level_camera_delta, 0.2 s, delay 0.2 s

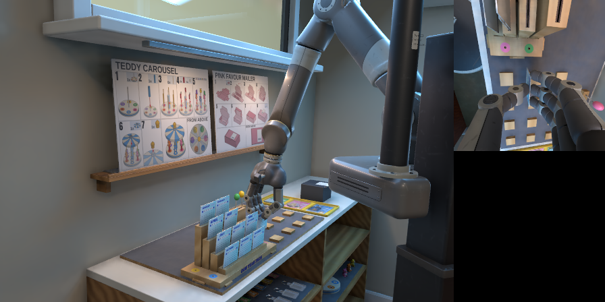R 129 381 1227, -13 99 8, -82 -15 55, 0, tips 0 -11 175, 30 9 178, 0 10 177, -30 9 177. Base. Camera 478, 0 14 99, 100 -3 0

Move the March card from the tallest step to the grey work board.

R500522505501500500501t500505497i500497499m500498499r500498499 B500500500
